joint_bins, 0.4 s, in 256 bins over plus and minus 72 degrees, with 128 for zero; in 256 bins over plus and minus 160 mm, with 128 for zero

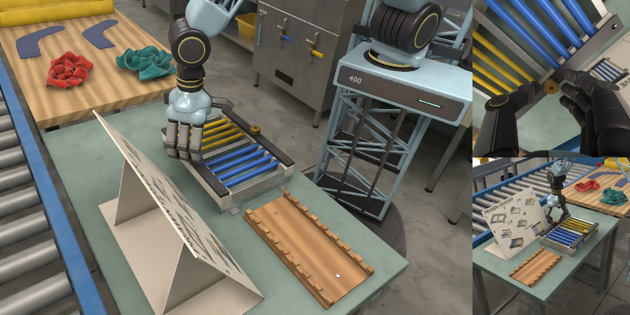R joints 19 37 -13 110 13 34 -62, 604 -304 861, 0 -1 -100, 93 37 0, 39, tips 0 -32 176, 30 29 178, 0 30 178, -30 29 178. Torso joints 482. Base. Camera 1130 180 1415, -65 -42 -63, -58 81 5

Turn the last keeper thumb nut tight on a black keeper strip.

144 127 148 128 108 127 65 65 128 128 128 128 128 128 128 128 128 128 128 128 129 128 128 128
